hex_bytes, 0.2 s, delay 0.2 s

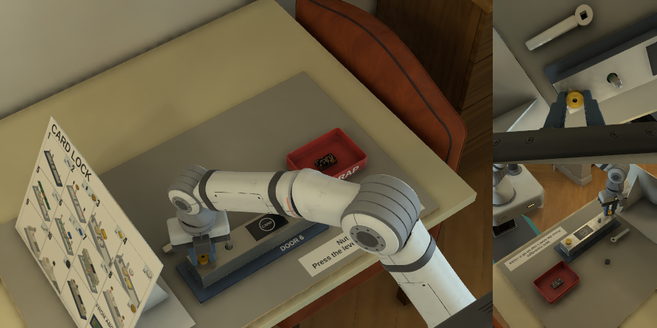R -130 1386 852, 0 100 0, 98 0 22, 23. Camera 2261, -3 79 62, 100 3 0

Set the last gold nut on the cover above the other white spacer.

8038017F7801800DA7DEB
